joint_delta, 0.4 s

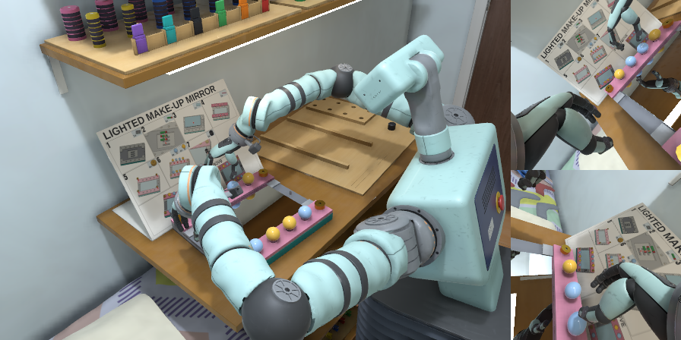R joints 123 32 -81 81 97 -76 77, 616 100 106, 1 0 -100, 89 45 1, 36, tips 13 15 105, 18 64 106, 3 63 105. L joints 86 106 -53 118 115 -69 43, 535 328 126, -1 0 -100, -96 29 1, 36, tips 12 -15 104, 18 -64 105, 3 -63 105. Torso joints 94. Base. Camera 10 830 754, 47 -68 -56, -84 -54 -5

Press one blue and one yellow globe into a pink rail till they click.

R483561511565511504466499t500500500i500500500m500499500 L559267483365507445366499t500500500i500500500m500499500 T501 B500500500
